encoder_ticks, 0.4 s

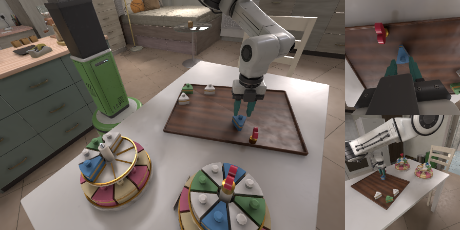R joints -52 72 108 84 -73 -71 27, 800 42 76, 0 0 -100, -90 -44 0, 34. Torso joints 490. Base. Camera 894 -450 484, -50 56 -66, 80 60 -10
1455,2866,3271,3005,1216,1236,2352,34,490,0,0,2048

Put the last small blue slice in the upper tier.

1461,2843,3279,2978,1232,1252,2363,14,490,0,0,2048
